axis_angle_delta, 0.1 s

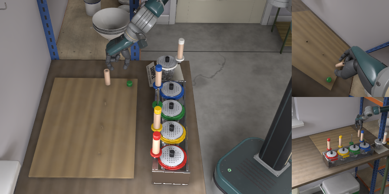R 571 -461 144, -1 1 -100, 84 -54 -1, 20, tips 15 21 125, 15 69 125, 6 43 74, -10 40 66, -21 40 59. Base. Camera 1140 371 1047, -44 -52 -73, -77 64 1

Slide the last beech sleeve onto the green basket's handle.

position: 0.3 -3.2 -1.5; rotation: -0.02 -0.02 -1.00 15.5; gripper: 2.0; thumb: 0.0 0.0 0.0; index: 0.0 0.2 0.0; middle: 0.0 0.0 0.1; ring: 0.0 0.0 0.1; little: 0.0 0.0 0.0
base: 0.0 0.0 0.0
